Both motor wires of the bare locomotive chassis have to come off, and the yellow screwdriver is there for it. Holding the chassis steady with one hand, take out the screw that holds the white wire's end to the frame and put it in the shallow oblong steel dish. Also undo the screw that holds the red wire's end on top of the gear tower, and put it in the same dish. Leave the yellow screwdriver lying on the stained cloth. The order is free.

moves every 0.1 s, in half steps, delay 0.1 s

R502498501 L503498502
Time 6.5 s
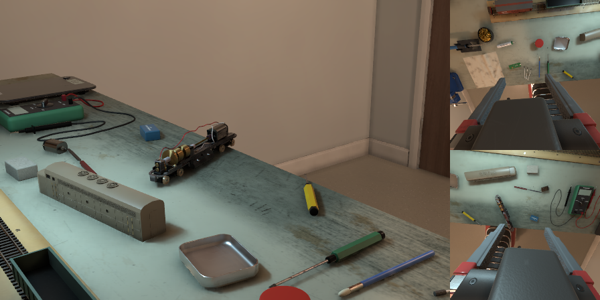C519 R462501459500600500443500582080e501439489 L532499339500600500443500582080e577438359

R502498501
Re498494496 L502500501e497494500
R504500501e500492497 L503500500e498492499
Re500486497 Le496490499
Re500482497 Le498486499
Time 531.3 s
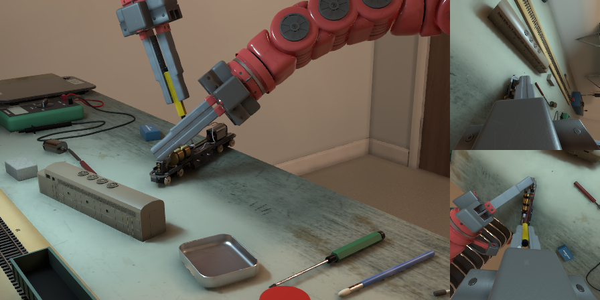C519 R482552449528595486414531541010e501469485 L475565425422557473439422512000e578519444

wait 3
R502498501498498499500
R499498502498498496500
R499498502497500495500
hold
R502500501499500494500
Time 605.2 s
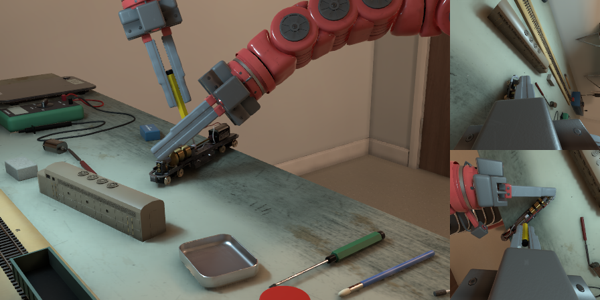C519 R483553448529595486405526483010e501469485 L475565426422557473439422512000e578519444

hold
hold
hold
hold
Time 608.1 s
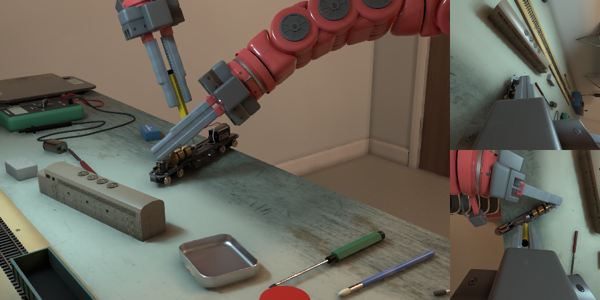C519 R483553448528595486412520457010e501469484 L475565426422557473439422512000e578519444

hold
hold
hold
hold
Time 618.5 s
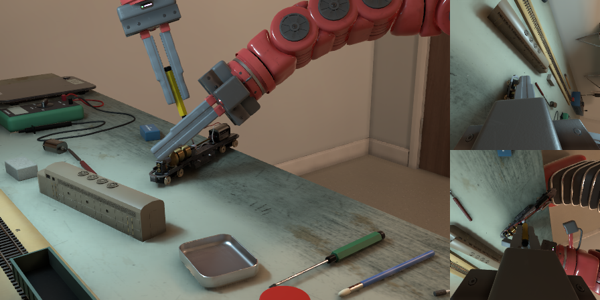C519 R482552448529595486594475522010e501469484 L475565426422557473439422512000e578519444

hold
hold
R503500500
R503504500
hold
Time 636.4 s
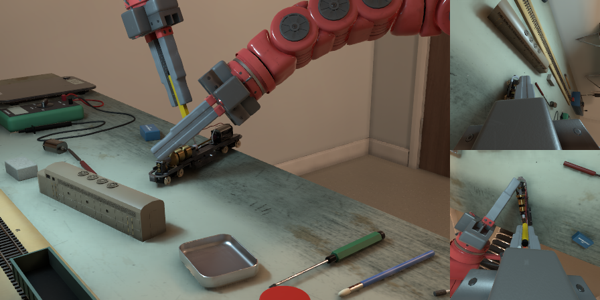C519 R484553448528595486434530569010e502469485 L475565426422557473439422512000e578519444

R503500500493476502500
R503500500493478502500
R503500500495484503500
hold
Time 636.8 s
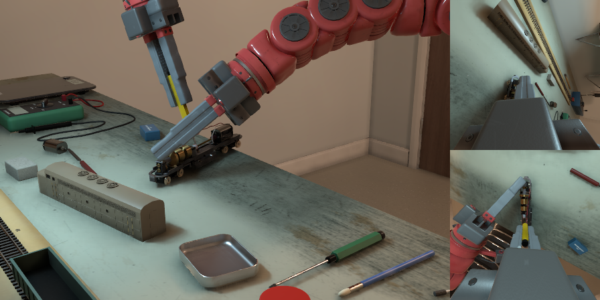C519 R484553448529595486425532558010e501469484 L475565426422557473439422512000e578519444

hold
hold
hold
R503500500499492502500
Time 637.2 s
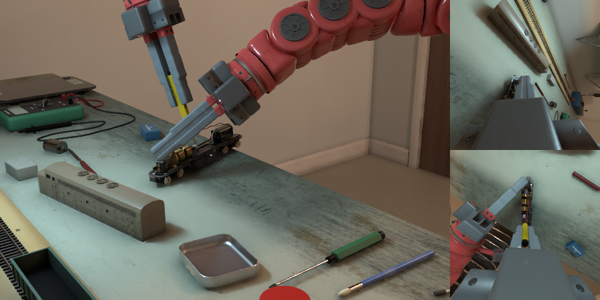C519 R484553448529595485423532555010e502469485 L475565426422557473439422512000e578519444

R504500498498486503500
R503500500495480503500
R506500499493478505500
R503500500492476504500
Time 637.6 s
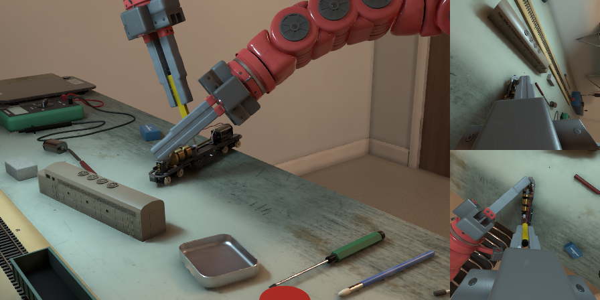C519 R484553448529595486419532550010e502469484 L475565426422557473439422512000e578519444

R504500501492478504500
R503500500496484502500
hold
R504500498
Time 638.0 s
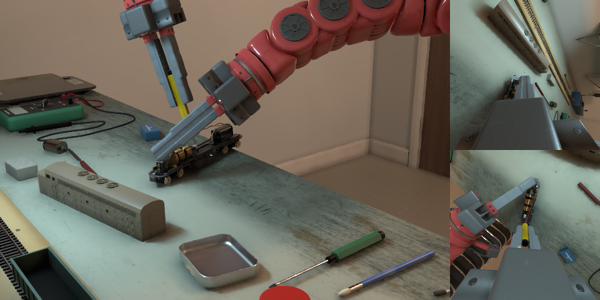C519 R484553448528595485413532538010e502469485 L475565426422557473439422512000e578519444

R503500500500498500500
hold
hold
hold
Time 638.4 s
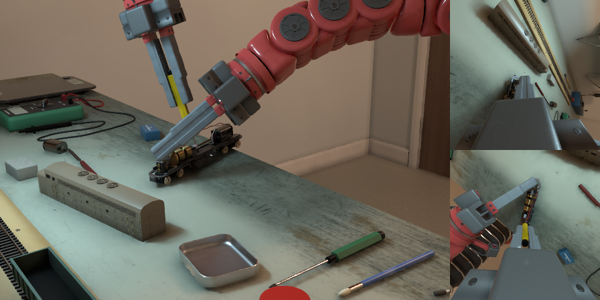C519 R484553448529595486413532537010e502469484 L475565426422557473439422512000e578519444

hold
R504500498499492502500
R504500501495486503500
R504500498495480503500
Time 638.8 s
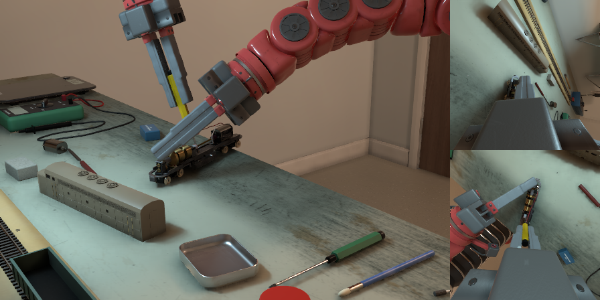C519 R484553448529595486412532536010e501469484 L475565426422557473439422512000e578519444

R503500500492478504500
R503500500493476502500
R504500501492478504500
R504500498495484503500
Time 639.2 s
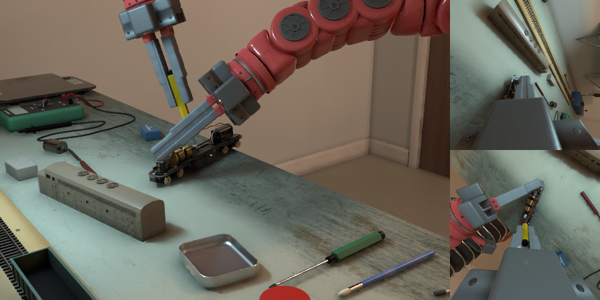C519 R484553448529595486408532524010e502469484 L475565426422557473439422512000e578519444

hold
R504500498
hold
hold
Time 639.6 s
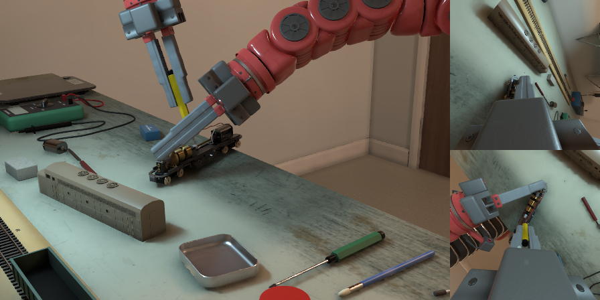C519 R484553448528595486406531517010e502469485 L475565426422557473439422512000e578519444

R504500498499492502500
R504500498496484502500
R504500498495480503500
R504500501492478504500
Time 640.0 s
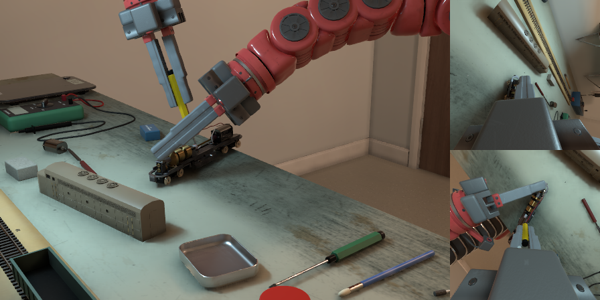C519 R484553448528595486406530514010e502469484 L475565425422557473439422512000e578519444

R504500501492478504500
R503500500493478502500
R504500498496484502500
hold
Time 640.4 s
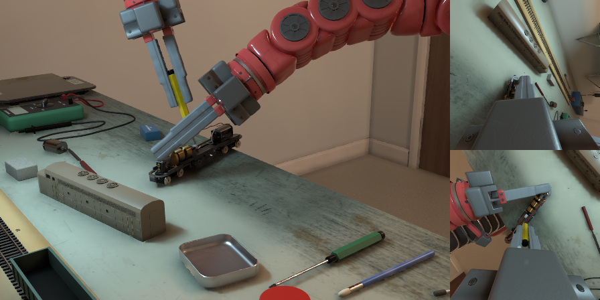C519 R484553448528595485404529501010e502469485 L475565426422557473439422512000e578519444

R504500498499496502500
hold
hold
hold
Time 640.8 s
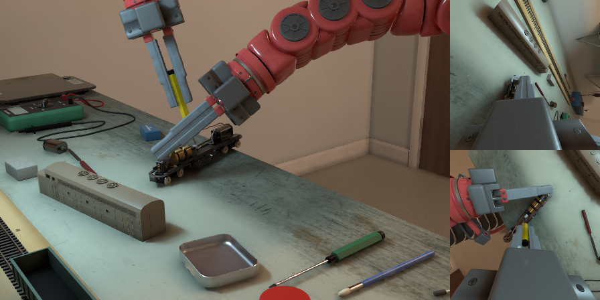C519 R484553448528595486404528496010e502469484 L475565426422557473439422512000e578519444

R503500500497492500500
R504500498496486502500
R503500500493480502500
R503500500492478504500
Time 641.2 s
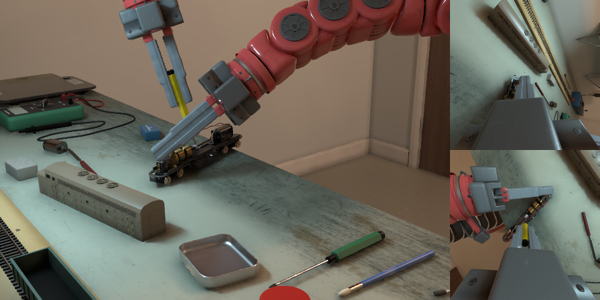C519 R484553448529595486404528492010e502469484 L475565425422557473439422512000e578519444

R504500498492476504500
R504500498493478505500
R504500498495484503500
hold
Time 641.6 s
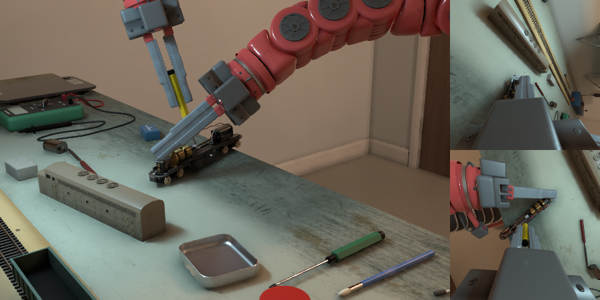C519 R484553448528595486406525478010e502469484 L475565426422557473439422512000e578519444

hold
hold
hold
R503498500500500500500
